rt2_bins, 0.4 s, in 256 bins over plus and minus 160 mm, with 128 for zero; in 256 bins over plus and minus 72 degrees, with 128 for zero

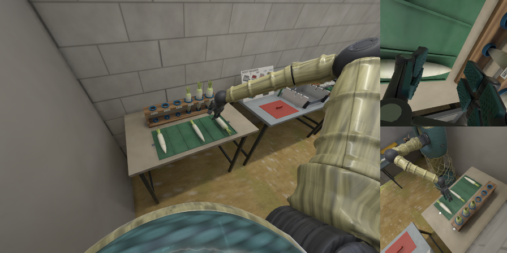R 807 -404 921, 48 -10 -87, 87 16 46, 57. Camera 129 -23 1511, 69 -20 -69, -28 -96 0

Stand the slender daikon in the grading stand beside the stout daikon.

0 105 98 115 111 136 183 126
